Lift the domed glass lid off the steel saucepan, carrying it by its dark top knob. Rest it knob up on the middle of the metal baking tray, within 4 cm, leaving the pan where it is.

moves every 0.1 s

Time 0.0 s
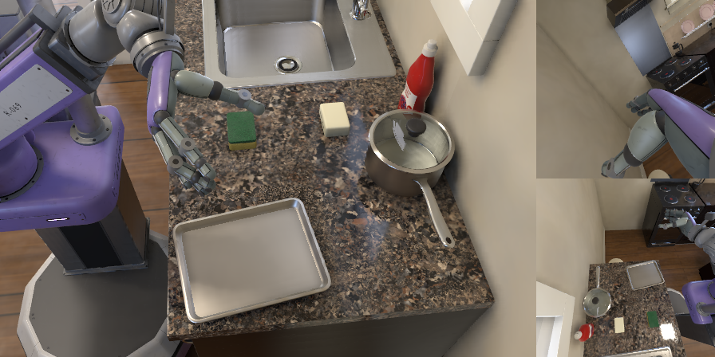C554 R488605341586530458456501410093t515490622i521603619m504605623r487605619l472601598e437608391

R499499499
hold
Ri501500500r500493502l500498501
R498500500i502500500m501500500r500464501l501481507
Rm502500500r501442485l504457503
Rm502500500r503440464l509440482
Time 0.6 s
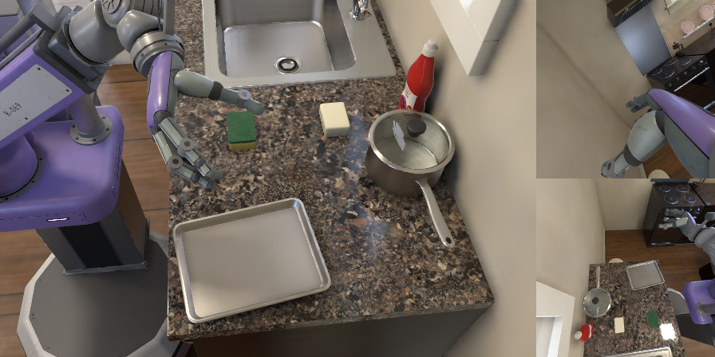C554 R488605341586530458456501410093t515490622i523603619m505605623r487570620l473581605e437608391

Ri501500500r504462462l509452467
Rr503484473
Rr501498490l502495487
Rr500499495l502498494
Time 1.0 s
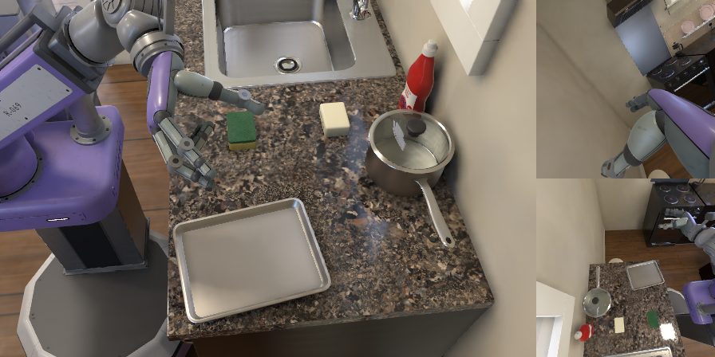C554 R488605341586530458456501410093t515490622i524603619m506605623r491532581l481533574e437608391

R505501505500499501500t500504500i500497501m500496500r500499496l501499497
R513504514500497502500t500507500i500494502m500493500r500499497
R523509524500494504500t500510500i500491503m500490500
R529514530500492505500t500511500i500492502m500489500
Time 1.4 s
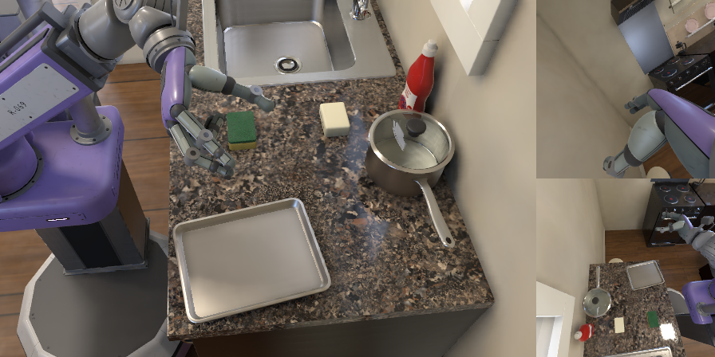C554 R494607347586533462459500409086t515497622i524598621m506598623r491532578l481532571e440609394

R533518535500491506500t500511500i500491502m500489500
R533521535500491506500t500511500i500491501m500489500
R532522535500490506500i500491501m500495500
R531524534500490506500t500501500m500496500
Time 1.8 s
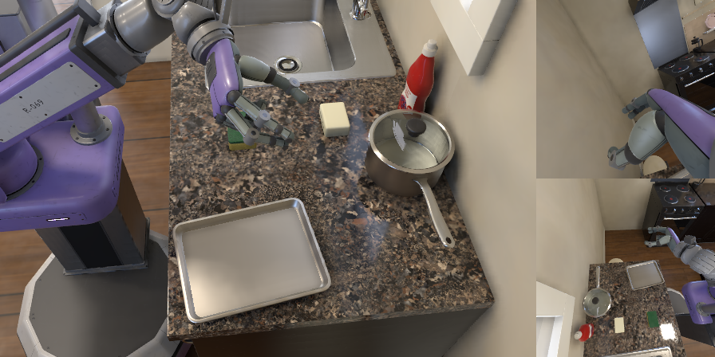C554 R508616362587540472471497404061t515510622i524586623m506586623r491532578l481532571e449613402

R531526533500490507500t500499500
R531526533500491507500t499500500
R531527533500491506500t500500499i500502500
R530528532500491506500t500506499i500497500m500496499r500499498l501500499
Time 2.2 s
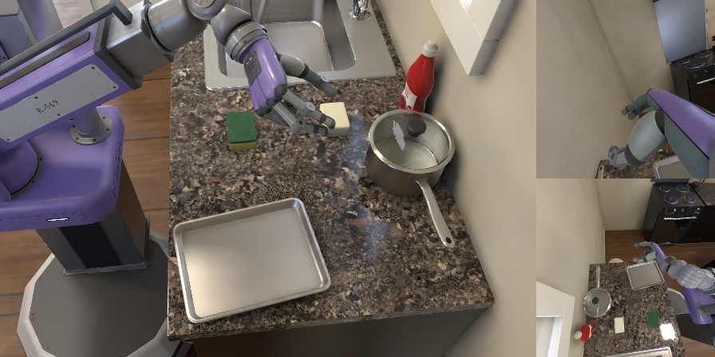C554 R521628376586548483484494402059t515510622i524584623m506584623r491532578l481532571e458619410

R529529531501490506500t500501500i500501500m501500500r500500499l501500500
R529529531501490506500t500503500i499500500m500498500r500500499
R530530531500490506500t501511499i499496500m500495499r500499496l501500497
R530531531500491507500t500499500i500499500m500501500r500499500l500500501
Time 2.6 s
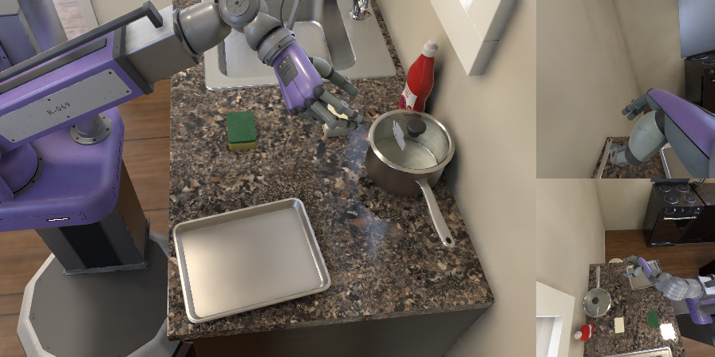C554 R534640390583555494497493400052t515515622i523583623m506581623r491531577l482532570e467626417

R530532531500491507500r500500501
R529531530500491506500i501502500l500500502
R529532529500490506500
R529533529500490506500
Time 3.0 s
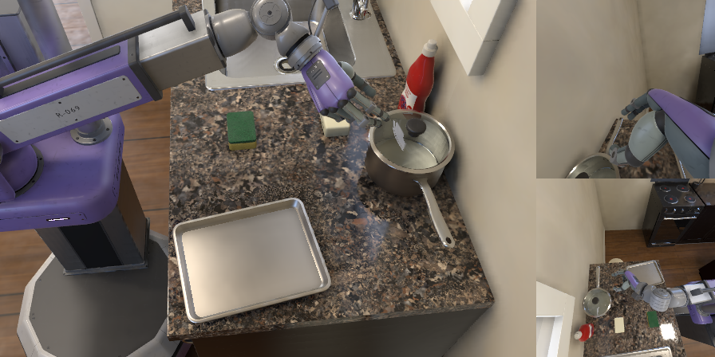C554 R546654403578562504510493401056t515512622i524583623m506583623r491531578l481532570e478634424

R530533527500491507500
R531533527500491507500
R529532524501491506500
R525529520501492505500
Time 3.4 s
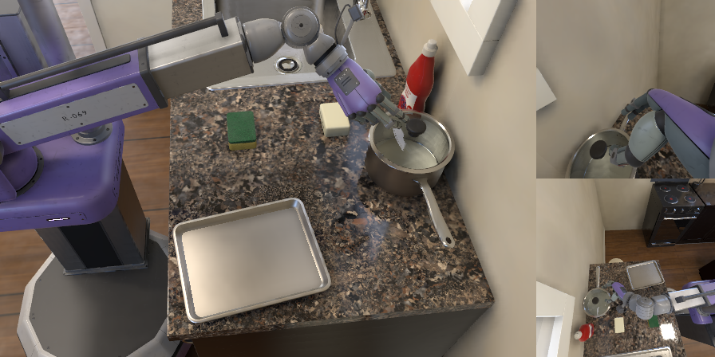C554 R559669415571569513523494403056t515512622i524583623m506583623r491531578l481532570e490642429

R520522513500494504500
R514516507500496503500
R508508503
R502503500500499500500
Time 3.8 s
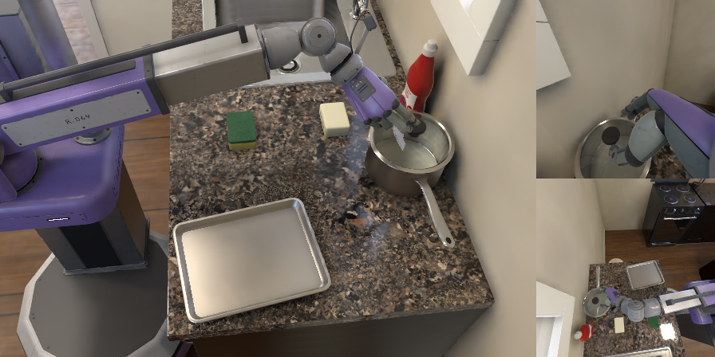C554 R566676419567572517529496404056t515512622i524583623m506583623r491531578l481532570e497647431

R500500499500499500500
hold
R499498499
hold
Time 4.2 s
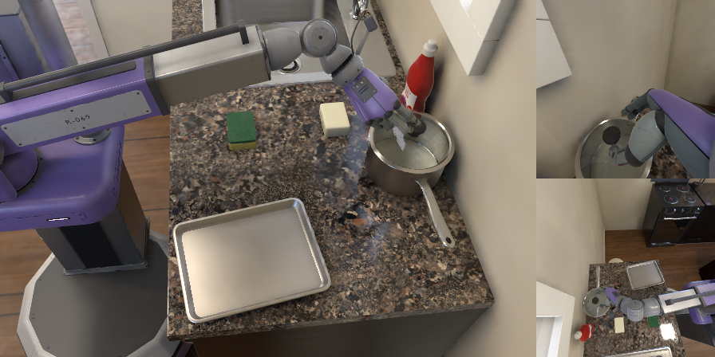C554 R566676419567573518530496405056t515512622i524583623m506583623r491531578l481532570e497647431

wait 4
R498498498
hold
hold
hold
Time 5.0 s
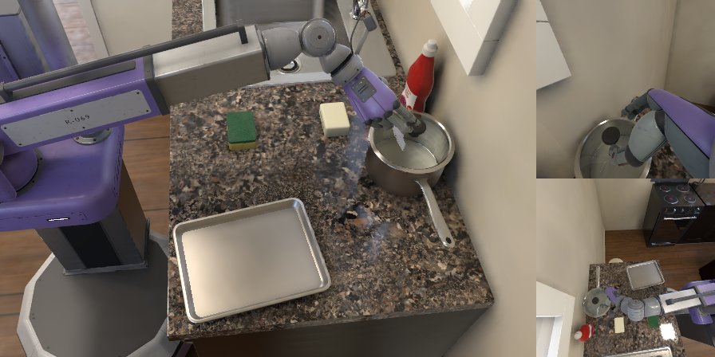C554 R566676419567573518530496405056t515512622i524583623m506583623r491531578l481532570e496647430

R509511500
R518522501t500501500i500501500m500498500
R520524502t500504500i500498500m500495500
R515518502t500504500
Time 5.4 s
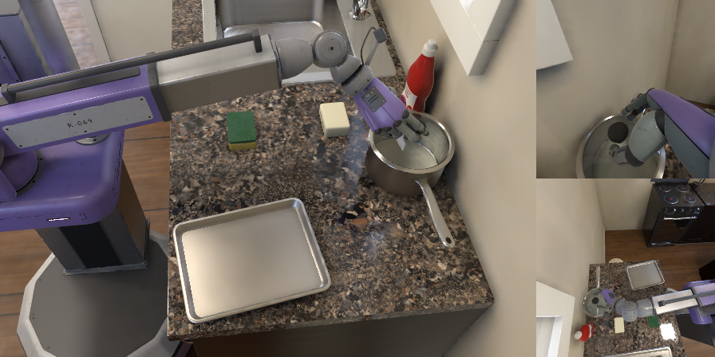C554 R572684420566573518530496405053t515514622i524582623m506580623r491531578l481532570e502653431

R510510502t500504500m500495500
R506506501m500495500
R502503501t500502500i500499500m500495500
Rt500502500m500495500
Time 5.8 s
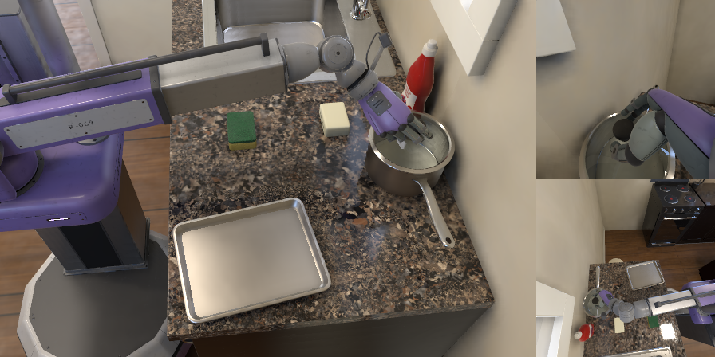C554 R575687420567573518530496405045t515517622i524581623m506574623r491531578l481532570e505656432

Rt500502500i500499500m500495500
Rt500502500i500499500m500495500
Rt500503500m500501500
Rt500504500i500499500m500501500
R499499499t500504500
Rt500504500
Rt500503499i500502499m500497499r500500499
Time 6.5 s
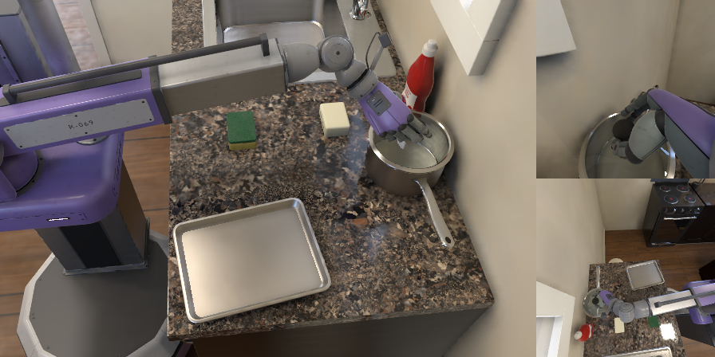C554 R575687420567573518530496405040t515521622i524580623m506573623r491531578l481532570e505656432

Rt500509498i499499500m500494499r500499497l501500498
Rt501516496i499495500m500491497r500499496l502499496
Rt501517495i499493500m500490497r500499496
R499498499t501517495i500493499m499488496r500499496l502500496
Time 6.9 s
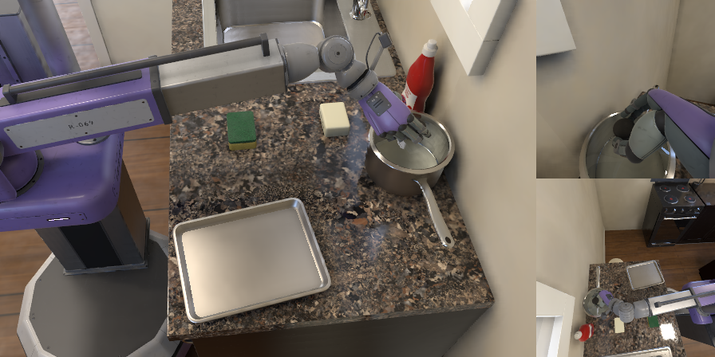C554 R575687420566573518530496405034t515524621i523576623m506572623r492530575l483531567e505656432

Rt501517495i500494499m499486496r500499496l502500496
Rr500499496l501500496
R499496499t502517495i500497500r500499496l501499496
R499491499i500498500r500499496l500499496
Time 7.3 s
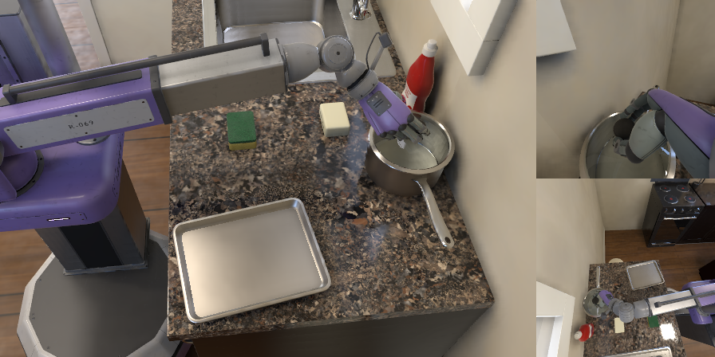C554 R575687420567573518530496405032t515525621i523573623m506571623r492529571l483531562e505656432

R499484499r500499496
R498477499r500499496l500500498
R498475499
R499477499r500500497l501501498
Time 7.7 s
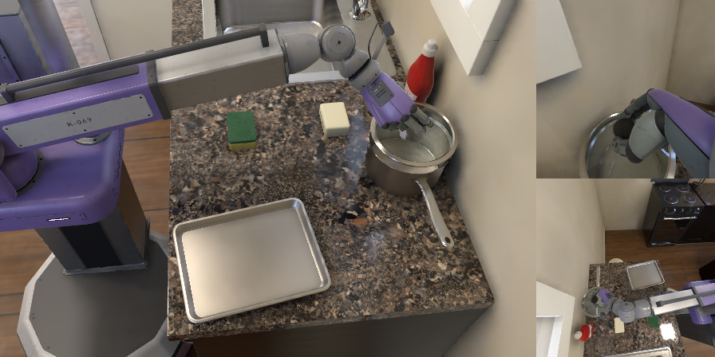C554 R575679420567573518530496405032t516525621i523573623m505571623r492528567l483530558e505649432

R499484499
hold
Ri499498500r500501498
hold
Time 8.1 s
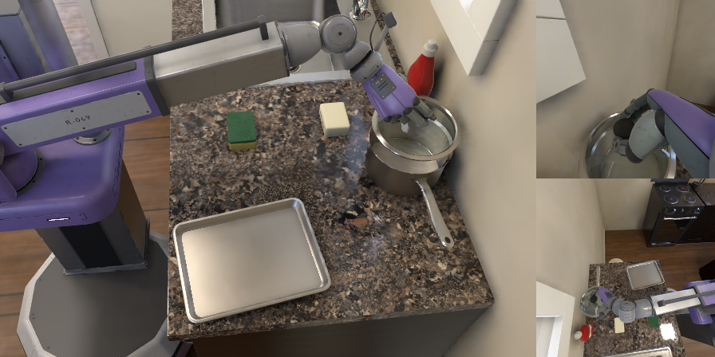C554 R575676420566573518530496405032t516525621i523573623m505571623r492528565l484531557e505646432

hold
R489496493500504500500
R478494486500508500500
R465494478500512500500
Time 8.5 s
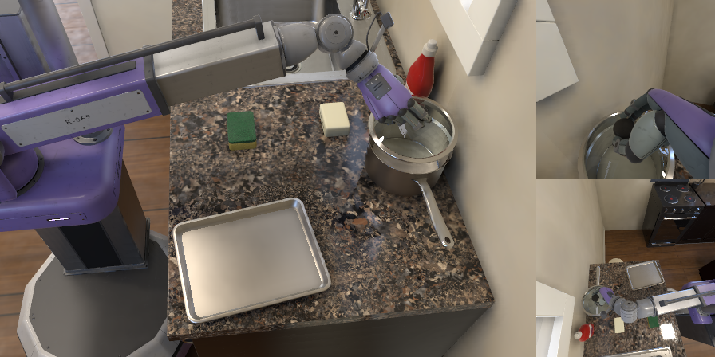C554 R571675418567573514525496403032t516525621i523573623m505572623r492529565l484531556e503645431

R458496473500514500500
R454498471500516500500t500516496m501486496r499500498
R454500470500516501500
R454502470500517501500
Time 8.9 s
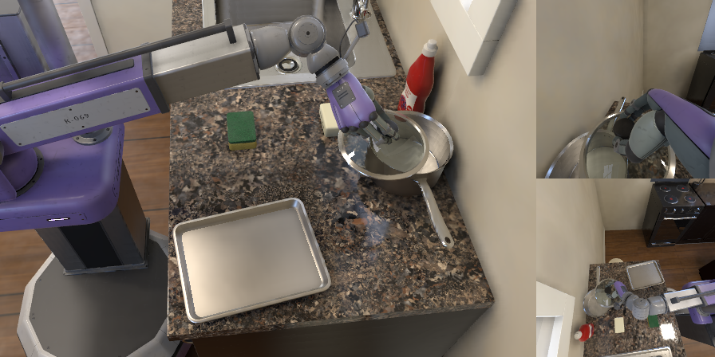C554 R553674406569573500505496400032t515525622i523573623m506572624r492529565l483531556e490645428

R454504470500517500500
R454506471500517500500
R455508471500516501500
R455509471500516501500
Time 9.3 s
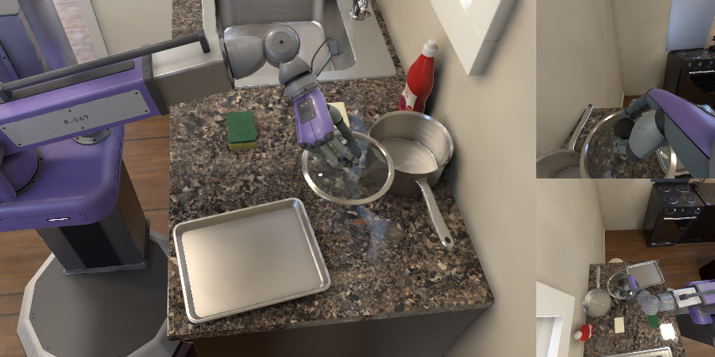C554 R535677394567573485482496402032t515525622i523573623m507572624r492529565l483531556e479648425

R455511471500517501500
R455512470500517501500
R456514471500517501500
R457515471500517501500
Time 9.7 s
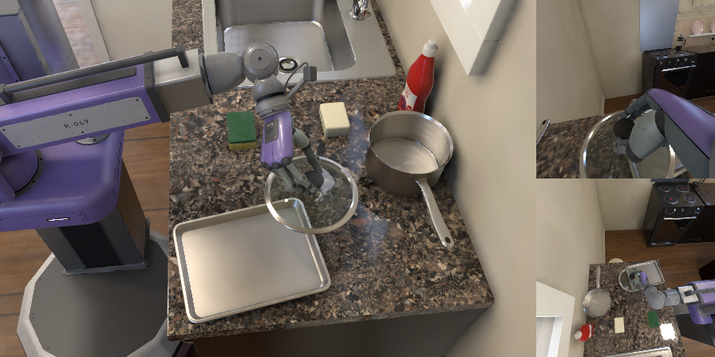C554 R517682382562573470460496408032t515525622i523573623m507572624r492529565l483531556e470653419

R457516472500517501500
R457518472500517501500
R459520473500516501500
R463522475500516501500
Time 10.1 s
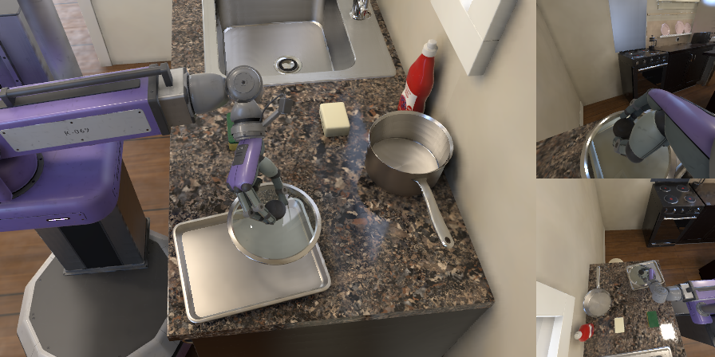C554 R500690370553573457441496420032t515525622i523573623m507572624r492529565l483531556e462659413

R468523479500514501500
R476524484500512500500
R484524489500510500500
R492522495t502517495m499485494l500500501
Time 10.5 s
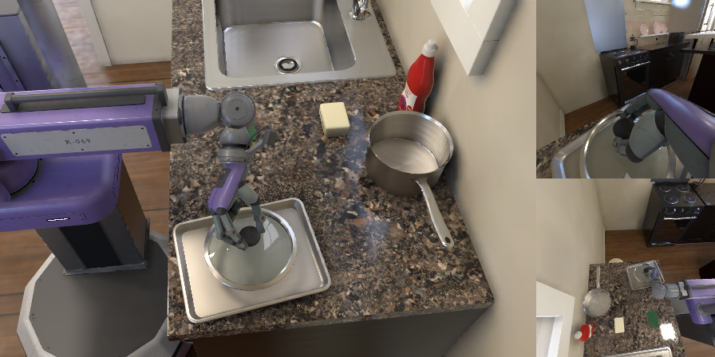C554 R490700363545573449428496431032t515525622i523573623m507572624r492529565l483531556e460667408

R496519498500503501500
R498515499
R499510500
R499505500
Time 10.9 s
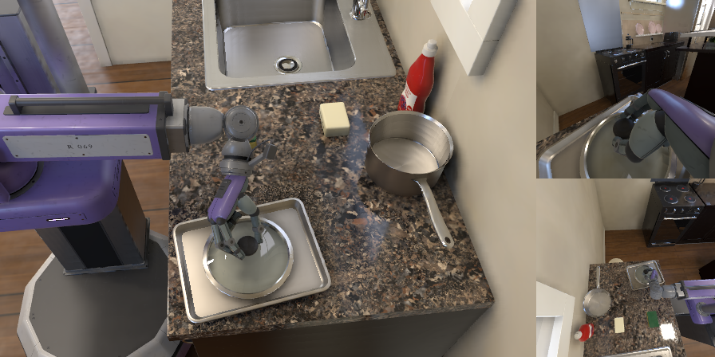C554 R489707363543573447426495433032t516525622i523573623m506571623r492529564l483531556e460673408

hold
R499499500501500500500
hold
hold
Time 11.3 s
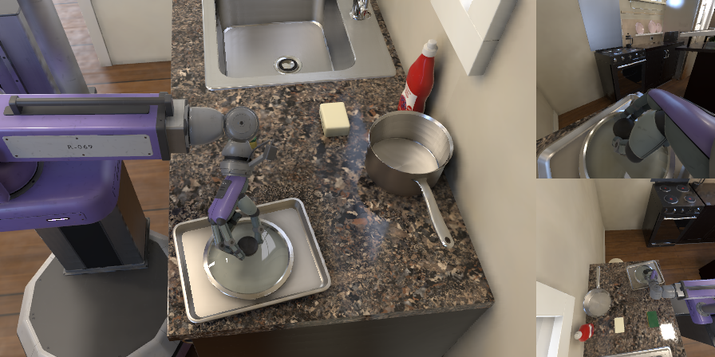C554 R489708363543574448426496433032t516525622i523573623m506571623r492529564l483531556e461673408

R499499499t500509498i500499500m500493498r500500499
R499498499t500501500i500501500m500501500r500500501l500500501
Rt500499500r499500500l499500500
Ri500501500r500500499l500500499
Rt500499500i500501500m500500499r500500499l501500500
R499498499i500502500m500501500l501500500
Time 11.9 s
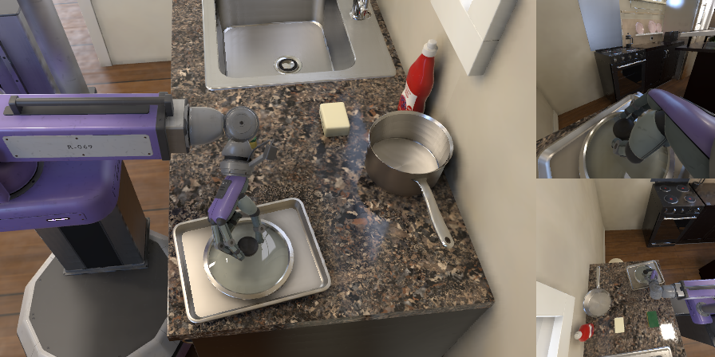C554 R489707363543574448426496433037t515522622i523575623m505573623r492528565l483531556e461673408

R499493499500500498500t500495500i500505500m500505500r500500501l500500501
R499486500500500497500t500490499i500508500m501509500r500501505l500500506
R500477500500500495500t500488499i500510500m501511499r500501506l500499508
R502470500500500493500t500489500i500510500m501511500l500500506
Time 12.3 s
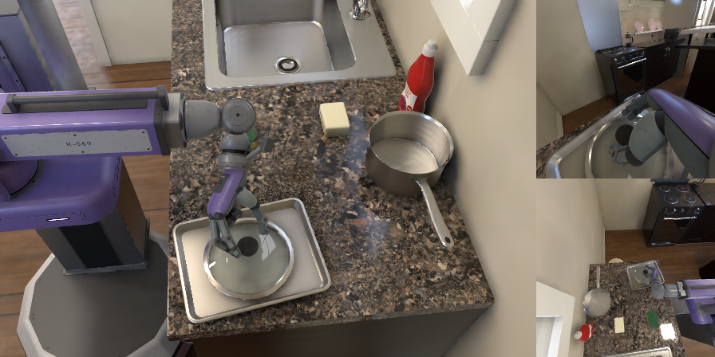C554 R489700363547571448426500433057t515512622i523584623m506584623r492529570l482530562e459669408

R505466500500500492500t500490500i501511499m500510500r500501503l500501508
R507467500500500492500t500490500i501511498m500510500r500501503
R508472499500500493500t500489500i500511497m500510500r500501503l500501505
R508479499500500495500t500489500i500510497m500511500r500501503
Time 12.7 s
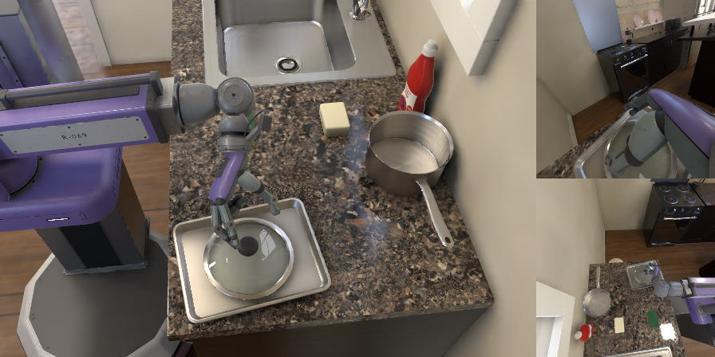C554 R493688363554567448426508433083t515499622i524598621m506596623r492531575l482531568e459658408

R505488500t500489500i500507498m500510500r499501503l500501502
R501495500m500507500l500501502
R499499499500499499500l500501502
hold
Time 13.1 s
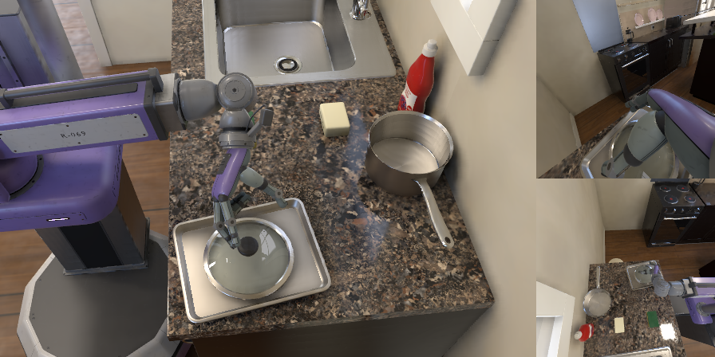C554 R494686363555566449427509432093t515490622i524603619m506605623r491532578l481532570e460656408

hold
hold
hold
hold
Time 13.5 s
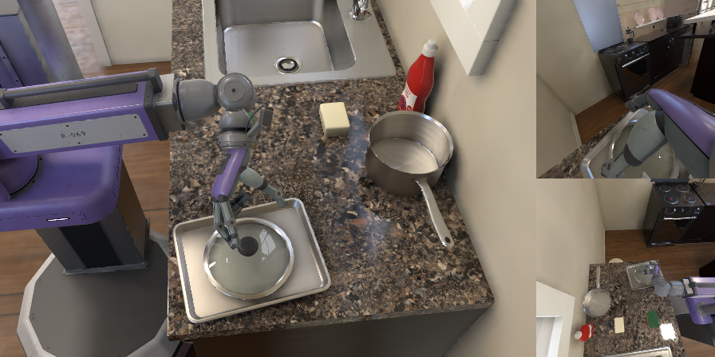C554 R494686363555566449427509432093t515490622i524603619m506605623r491532578l481532570e460656408

hold
hold
hold
hold
